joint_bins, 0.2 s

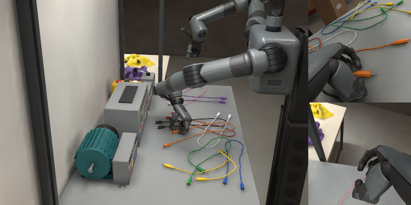R joints 46 121 -60 123 -106 74 -38, 408 -474 202, 36 5 -93, -28 -94 -16, 10, tips 17 28 108, 26 65 109, 6 44 75, -13 40 67. L joints 76 18 -98 66 -90 98 41, 437 56 -1, 26 28 -92, 85 -52 9, 10, tips 18 -28 108, 26 -65 109, 6 -44 75, -13 -40 66. Torso joints 728. Base. Camera 388 1640 847, 9 -91 -40, -99 -11 1

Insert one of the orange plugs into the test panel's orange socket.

128 128 128 128 128 128 128 25 128 128 128 128 128 128 128 128 128 128 128 128 128 127 128 127 128 128 128 27 128 128 128 128 128 128 128 128 128 128 128 128 128 128 128 128
